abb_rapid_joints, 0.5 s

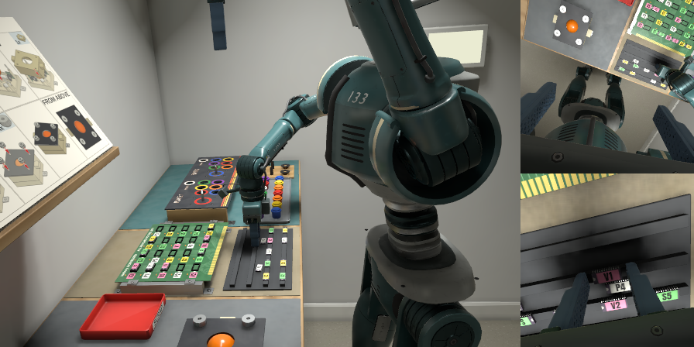R joints 37 70 -70 124 -121 74 -117, 310 -289 889, 0 0 -100, -14 -99 0, 43. L joints 157 4 -117 68 -23 103 -125, 353 0 1438, 0 0 -100, 0 -100 0, 110. Torso joints 506. Base. Camera 339 830 1482, -5 -94 -34, -100 7 -7
T_ROB_R: MoveAbsJ [37.2,70.1,-70.2,123.6,-121.5,74.3,-117.0], vmax, fine, tool0;
T_ROB_R: g_MoveTo 42.6;
T_ROB_L: MoveAbsJ [156.5,4.0,-116.9,68.5,-23.2,102.7,-124.7], vmax, fine, tool0;
T_ROB_L: g_MoveTo 110.0;
Set_torso [505.8];
Set_base [0.0,0.0,0.0];

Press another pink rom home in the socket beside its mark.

T_ROB_R: MoveAbsJ [37.3,70.1,-70.1,123.4,-121.3,74.2,-117.2], vmax, fine, tool0;
T_ROB_R: g_MoveTo 14.6;
